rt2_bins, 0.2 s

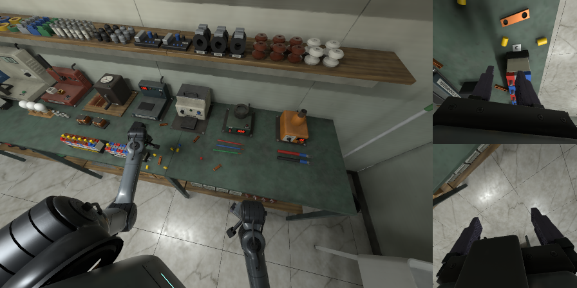R 320 -25 1067, 0 0 -100, 0 -100 0, 94. L 296 649 1012, -2 31 -95, -99 -11 -2, 41. Base. Camera 213 40 1794, 40 31 -86, 60 -80 0

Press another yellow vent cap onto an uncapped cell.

0 128 128 128 128 128 128 0 134 121 98 138 133 116 169 128 128 128
